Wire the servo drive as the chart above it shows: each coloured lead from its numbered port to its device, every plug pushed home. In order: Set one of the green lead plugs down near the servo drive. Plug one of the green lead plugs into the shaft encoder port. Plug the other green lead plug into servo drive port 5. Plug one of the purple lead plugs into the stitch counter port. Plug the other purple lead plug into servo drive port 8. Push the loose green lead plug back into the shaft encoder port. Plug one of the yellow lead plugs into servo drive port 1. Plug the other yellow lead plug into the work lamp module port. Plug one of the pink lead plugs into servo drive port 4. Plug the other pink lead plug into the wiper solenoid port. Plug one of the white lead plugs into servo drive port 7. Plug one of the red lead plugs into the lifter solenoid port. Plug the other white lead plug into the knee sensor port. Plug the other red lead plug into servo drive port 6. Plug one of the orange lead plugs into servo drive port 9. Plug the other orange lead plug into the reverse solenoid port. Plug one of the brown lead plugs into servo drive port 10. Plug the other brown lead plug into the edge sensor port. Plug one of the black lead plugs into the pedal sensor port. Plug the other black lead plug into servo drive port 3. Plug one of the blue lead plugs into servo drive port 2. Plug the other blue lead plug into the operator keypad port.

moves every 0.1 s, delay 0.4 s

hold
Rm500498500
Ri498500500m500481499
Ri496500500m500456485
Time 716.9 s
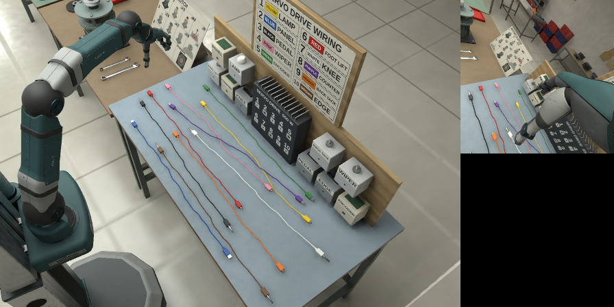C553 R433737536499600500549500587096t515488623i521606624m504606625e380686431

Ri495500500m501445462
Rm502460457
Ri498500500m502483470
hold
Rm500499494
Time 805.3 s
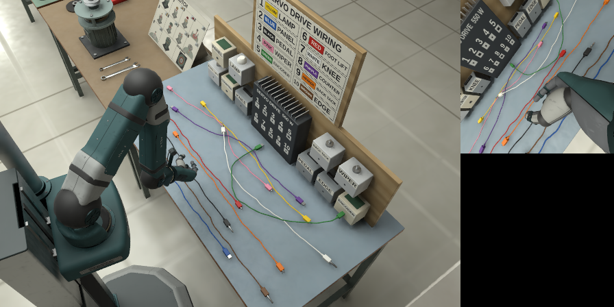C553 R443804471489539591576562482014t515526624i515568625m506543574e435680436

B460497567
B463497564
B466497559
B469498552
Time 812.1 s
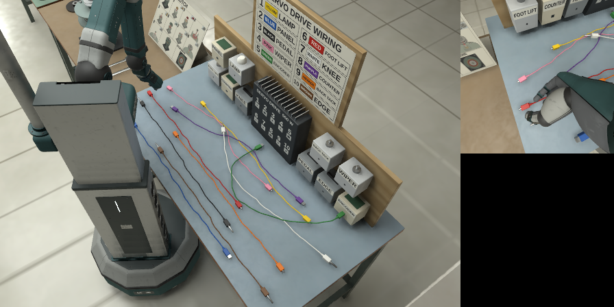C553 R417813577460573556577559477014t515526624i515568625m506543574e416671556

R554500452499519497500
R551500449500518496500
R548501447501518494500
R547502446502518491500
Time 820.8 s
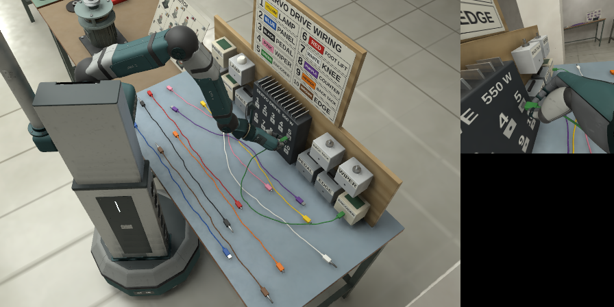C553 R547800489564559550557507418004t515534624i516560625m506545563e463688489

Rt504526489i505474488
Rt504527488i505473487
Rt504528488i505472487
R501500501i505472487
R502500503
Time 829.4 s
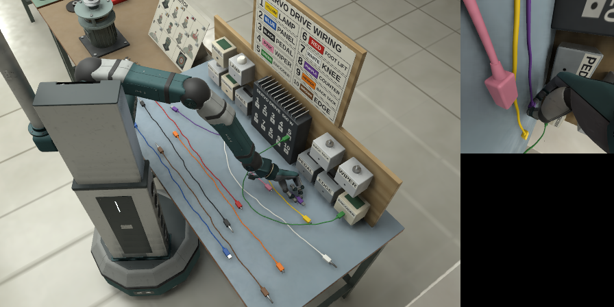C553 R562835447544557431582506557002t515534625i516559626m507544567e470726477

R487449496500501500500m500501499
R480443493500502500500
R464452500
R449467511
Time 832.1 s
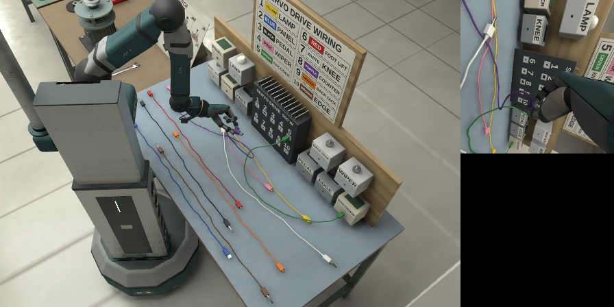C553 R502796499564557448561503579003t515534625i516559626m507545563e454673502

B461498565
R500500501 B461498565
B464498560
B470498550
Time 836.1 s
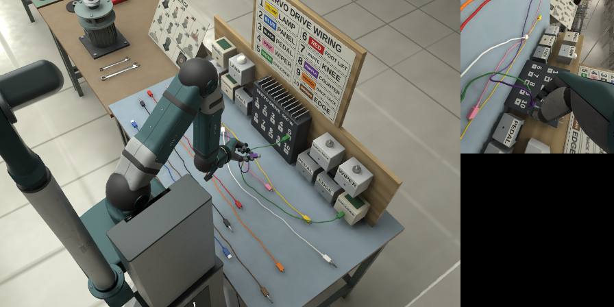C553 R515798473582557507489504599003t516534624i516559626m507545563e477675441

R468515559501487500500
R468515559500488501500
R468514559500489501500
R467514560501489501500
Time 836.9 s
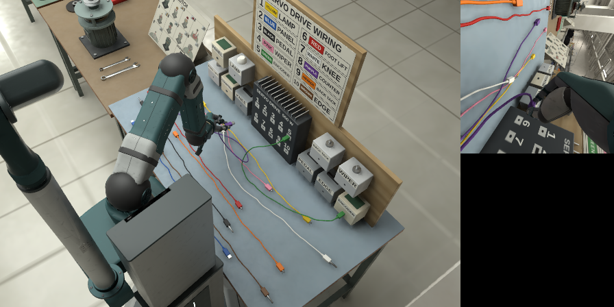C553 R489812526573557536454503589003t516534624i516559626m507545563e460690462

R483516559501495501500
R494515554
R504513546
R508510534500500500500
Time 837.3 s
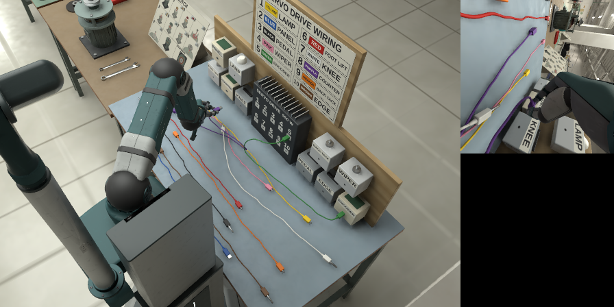C553 R480818548569557544445503583003t516534624i516559626m507545563e452702469

R508507522
R504503511
hold
hold
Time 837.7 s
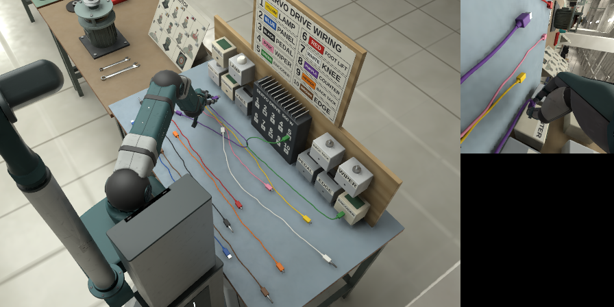C553 R481824568568558545443503582003t516534624i516559626m507545563e451717472

hold
hold
hold
hold
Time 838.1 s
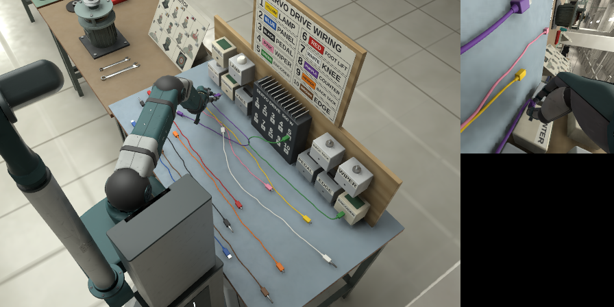C553 R482825571568558545444503582003t516534624i516559626m507545563e452720473

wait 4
R505500503501502502500
R509500506502503503500
R510500506502503503500
R510500506501503502500
R509499505
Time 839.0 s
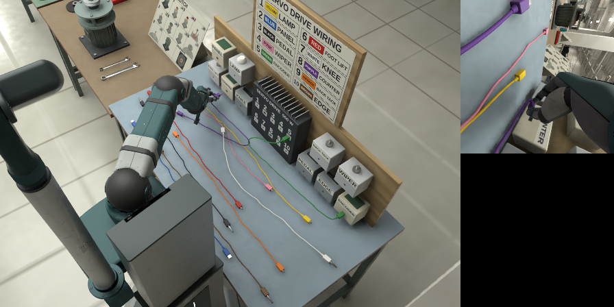C553 R482824571568558544444502583003t516534624i516559626m507545563e452720473

R507499505
R505500504501501500500
R504501503
R504500503
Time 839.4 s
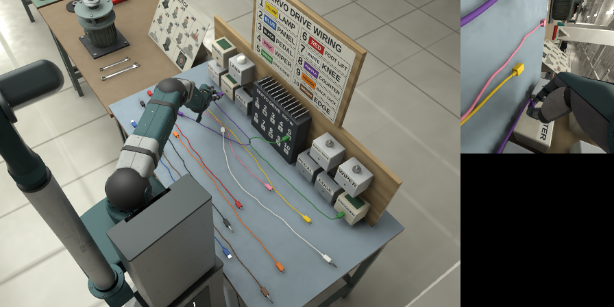C553 R487824574568560543447499585003t516534624i516559626m507545563e453723472

Rt500516495i502484494
R504500502
hold
hold
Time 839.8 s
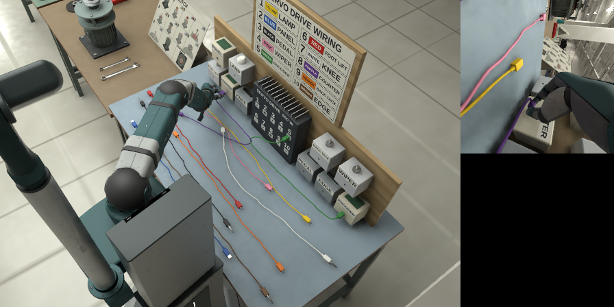C553 R487824575568559543448498585003t517534624i516559626m507545563e454725472

hold
hold
hold
hold
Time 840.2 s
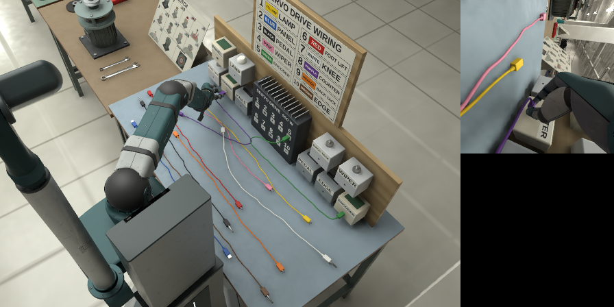C553 R487825575568559543448498585003t517534624i516559625m507545563e454725472

hold
hold
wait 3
Rt499516495
hold
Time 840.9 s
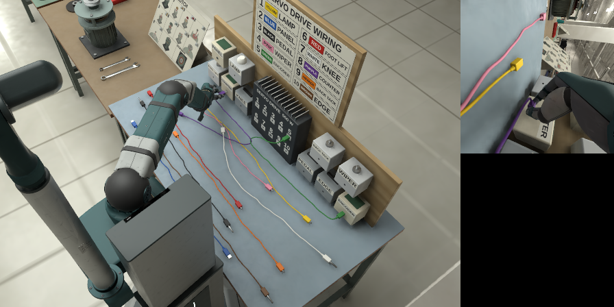C553 R488824575568559543448498585003t517534624i516559625m507545563e454725472

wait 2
R498499498500500500500
R491499494500499500500
R487501491500498500500
R487500491
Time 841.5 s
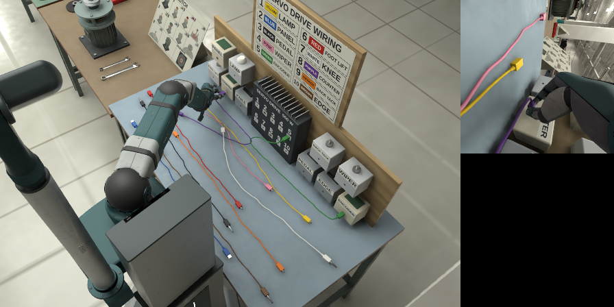C553 R487824574568559543448498585003t517533624i516559625m507545563e454725472

R492499494500499500500
hold
hold
hold
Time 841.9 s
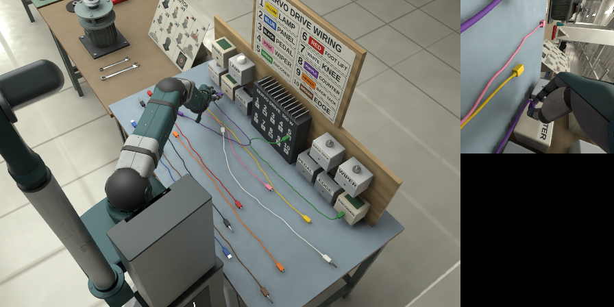C553 R483824571567559544446498584003t514533624i516559625m507545563e452721473

hold
hold
hold
hold
hold
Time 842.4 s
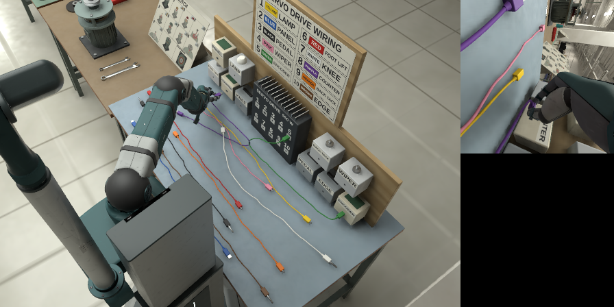C553 R482824571567559544446498584003t514533624i516559625m507545563e452720473

hold
hold
Rt503517495
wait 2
R503501501
R507501502501500499500
R509501504501500498500
R509501505
R508500505500501499500
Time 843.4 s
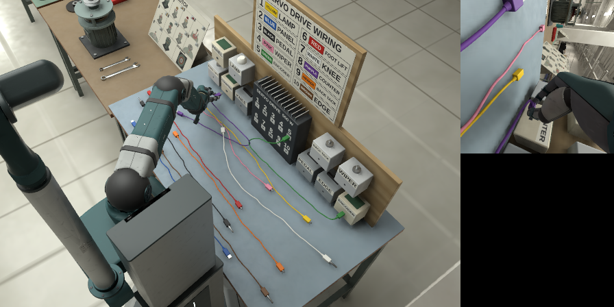C553 R482824571567559544446498584003t514533625i516559625m507545563e452721473

R507499505
R506500504500501500500
R505500503t504517495
R504500503
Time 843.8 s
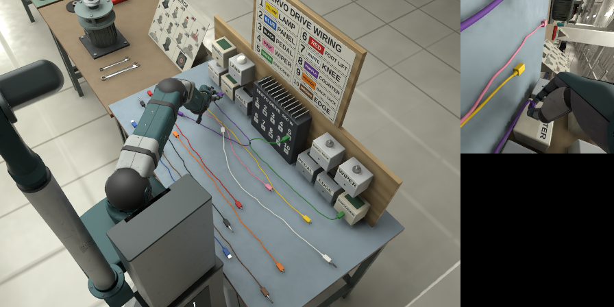C553 R486825573569558544447499584003t514533625i516559625m507545563e453723472

hold
R504500502
hold
hold
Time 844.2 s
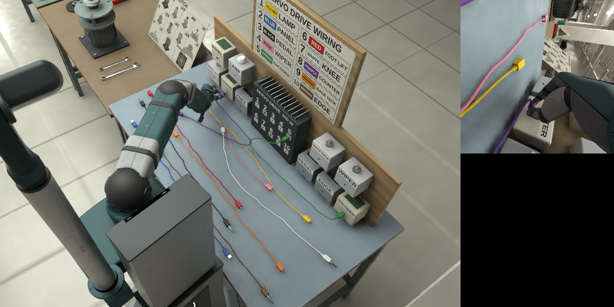C553 R488825574569558544447499585003t516533625i516559625m507545563e454725472

R504500502
hold
hold
hold
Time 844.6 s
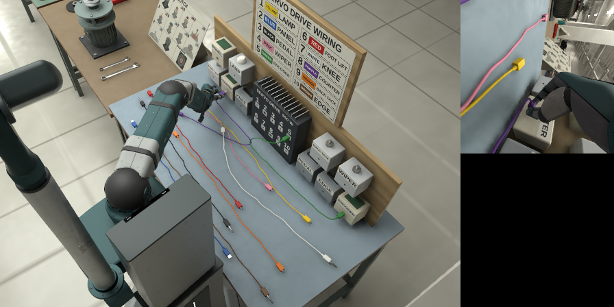C553 R488825574569558544447499585003t517533625i516559625m507545563e454725472

hold
R497500498t500517494
R491500494500499500500
R487501491500498500500
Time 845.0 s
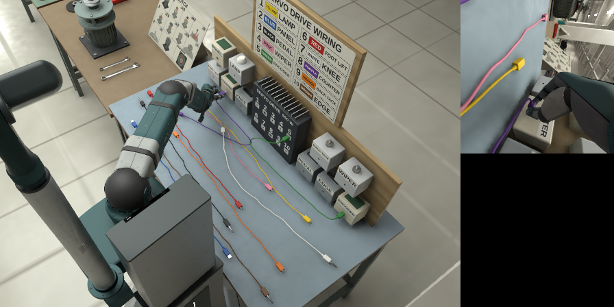C553 R488825574569558544447499585003t517533625i516559625m507545563e454725472

R488500491
R493500494
hold
hold
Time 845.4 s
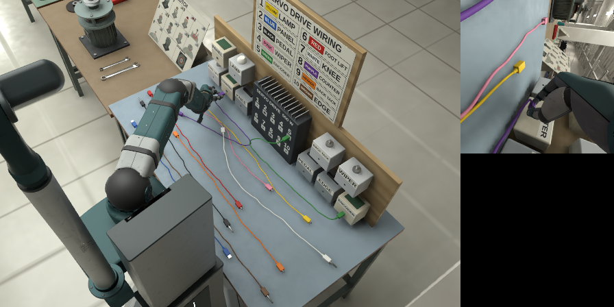C553 R484825571568558545446499584003t515533625i516559625m507545563e453722472

hold
hold
hold
hold
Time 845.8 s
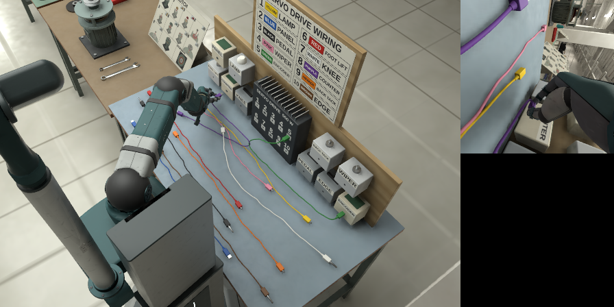C553 R483825570568558545445498584003t515533625i516559625m507545563e452721473

R502499504
R504499507499500500500
R506500508
R507500507499501501500t503517494i502485495
R507499506
R507499505500501500500
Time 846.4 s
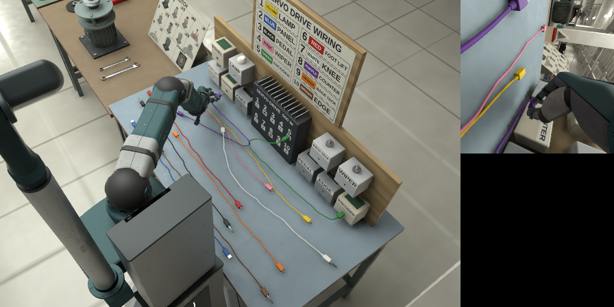C553 R483825572568558545445499584003t515533625i516559625m507545563e452722473

R506500504
R505501503
hold
R501499502
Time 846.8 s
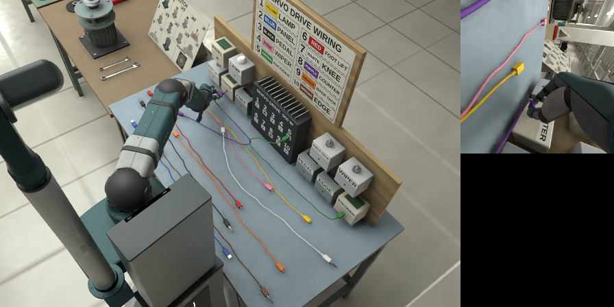C553 R486824574568559544447499585003t515534624i516560626m507545563e453724472

hold
hold
hold
hold
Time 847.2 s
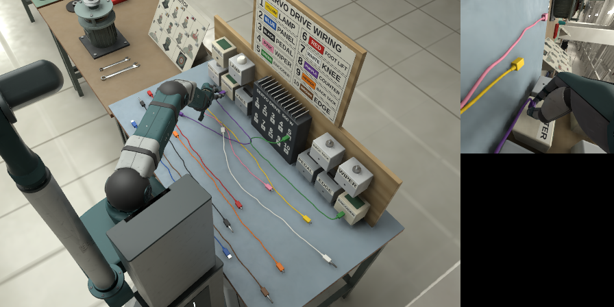C553 R488825575569559543447500585003t515534624i516559626m507545563e454725472

Rt503520493i504481493
Rt504528488i505473487
Rt504529487i505472486
Rt504530487i504471486
R500500502501501501500
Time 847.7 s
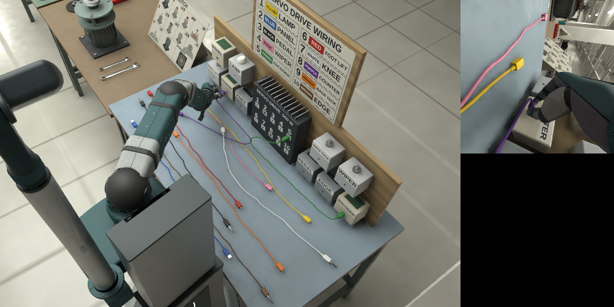C553 R488825575569559543447500585003t516534624i517559626m507545563e454725472

R502499503
R504499504501501501500
R505499505501501501500
R506500506501501501500
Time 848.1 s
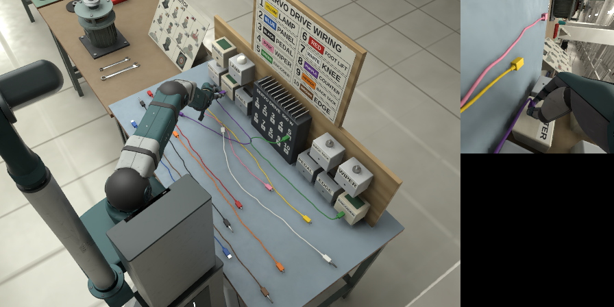C553 R488825575568559543447499585002t516534624i516558625m507545563e454725472

R506499506501501501500
R507499507501501501500
R509500507
R511500508501501500500t502530487
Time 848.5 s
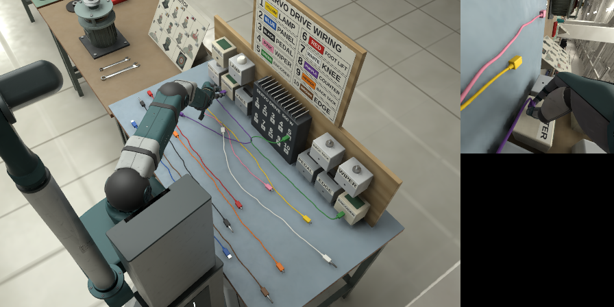C553 R488825576568560543449497586002t517534624i516558625m507545563e454727472

R512500509
R510500509501501500500
hold
R509500507
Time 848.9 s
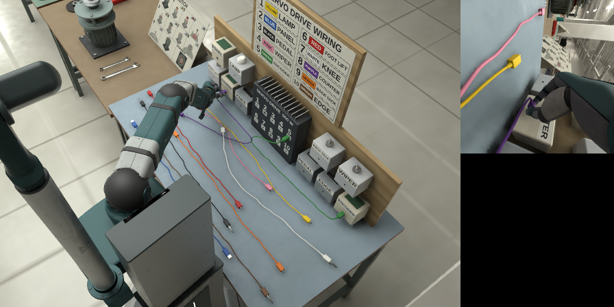C553 R490824577568560542449497586002t517534624i516558625m507545563e455728472

R509500507
hold
hold
R504500503t500524491i504479491
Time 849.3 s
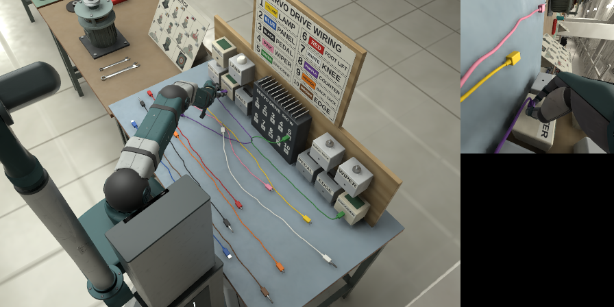C553 R490824578568560542450497586003t518533625i516557625m507545563e455729472

R500500500501500500500t500508498i501493498
R499500499t500499500i500501500
R498499499t501497500i500503500
R493495495500499500500t501495500i500504500
R484489490500498500500t499493499i499508499m500500502
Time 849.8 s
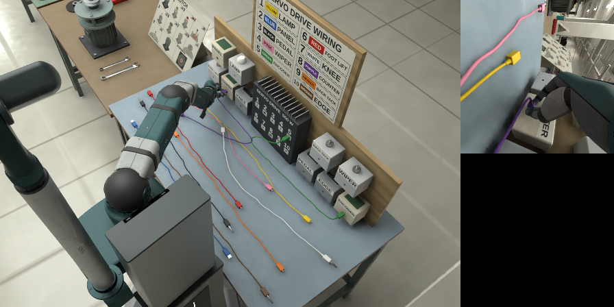C553 R490824577568560542450497586004t518533625i516558625m507545563e455728472

R478484486501499502500t498496500i499507500m500499507
R476482484502501507500t497498500i499504500m500499505
R478483485503506516500t498500500
R481485486505511524500t499501500m500499504
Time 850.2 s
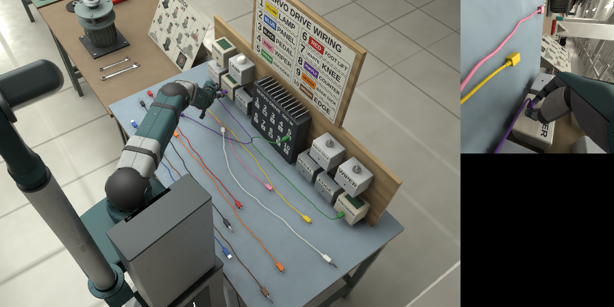C553 R488823576568560543449497586010t518529625i516562625m507545563e453722472

R485489485506515529500
R486492483506516532500
R487495480507518533500m499500502
R487497478507518534500m499501502
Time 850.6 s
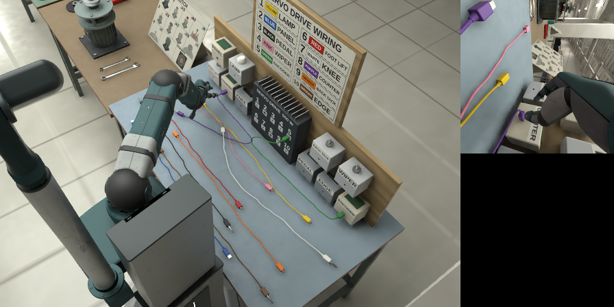C553 R477816570559569542455485588015t516526624i515568625m507543569e450709471

R488499478507519534500
R489501479507519534500
R490503480508519534500m500501501
R491504481508519534500
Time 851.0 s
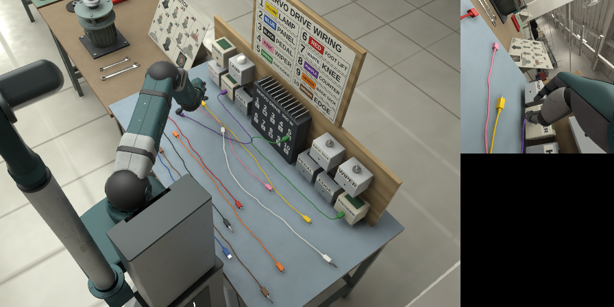C553 R470813561531587539491462592014t516526625i515568625m506542573e450701469

R491505482508519535500
R491506483507519535500
R491509484507518534500
R490512486507517533500
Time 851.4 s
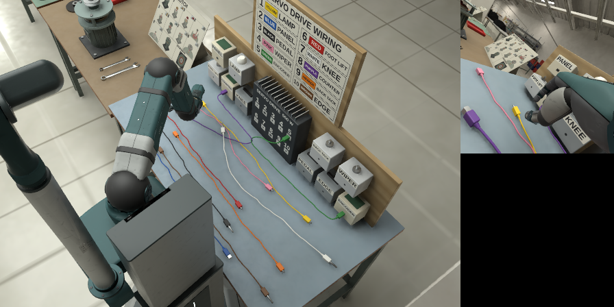C553 R464814553497589546538459583014t516526625i515568625m506543574e450699469

R489519492507515531500
R489523498506513527500
R490523501504509520500
R493519502503506513500
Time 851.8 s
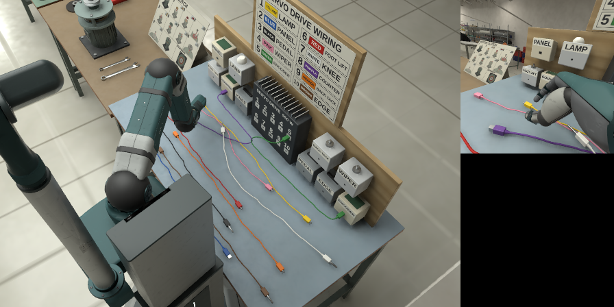C553 R458817545466571562578484561014t516526625i515568625m506543574e450702470

R496511502501503507500
R499504501
R500501500500500500500
hold
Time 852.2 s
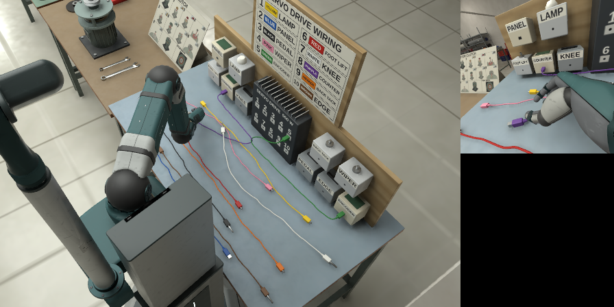C553 R453826546456554572587507548014t516526625i515568625m506543574e448713472

hold
hold
hold
R494502507501496495500
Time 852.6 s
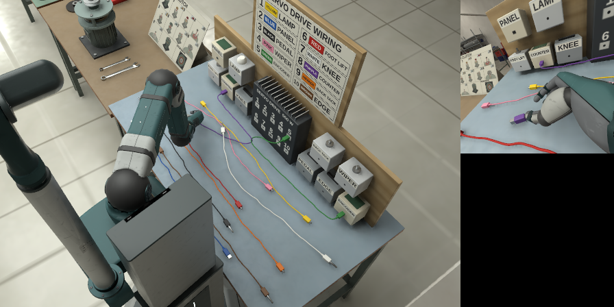C553 R453827546455553572587508548014t516526625i515568625m506543574e448714473

R488505514503493490500
R486509516503492489500
R486512514503493491500
R490513510502496495500
R495513507
R499508505
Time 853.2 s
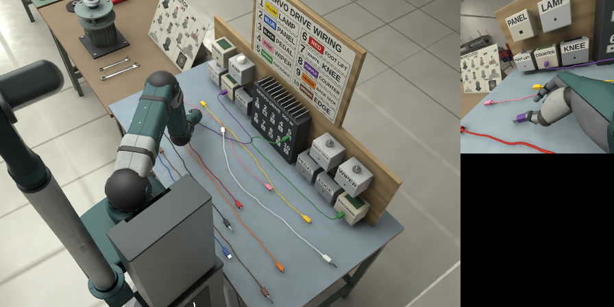C553 R450829550456555571584499554014t516526625i515568625m506543574e446718474

R502501505
R504496506
R504495506
R504497506
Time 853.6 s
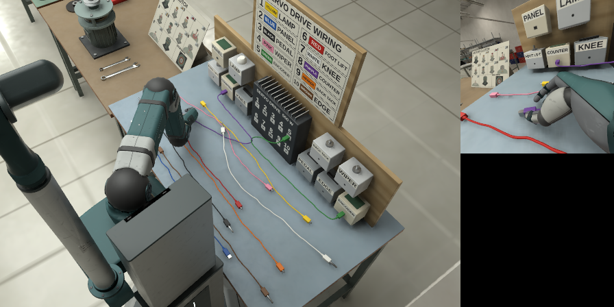C553 R446835554455557569581493558014t516526625i515568625m506543574e444725474

R502498506
R496500504500499500500
R490502503500498500500
R491505504
